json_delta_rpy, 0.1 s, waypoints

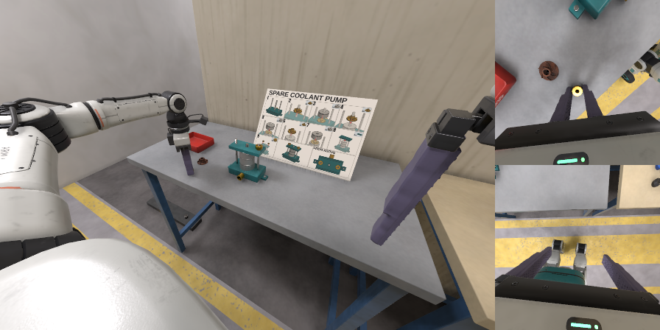R 318 -61 243, 0 0 -100, 0 -100 0, 128. L 406 570 16, 0 0 -100, -50 -86 0, 27. Base. Camera 138 56 407, 64 52 -57, 63 -78 0

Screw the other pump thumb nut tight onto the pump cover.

{"right": {"position": {"x": 0.1, "y": -0.1, "z": -0.2}}, "left": {"position": {"x": 0.5, "y": -0.2, "z": 0.8}, "rotation": {"roll": 0.1, "pitch": -0.1, "yaw": -0.8}, "grip": 0.11}}
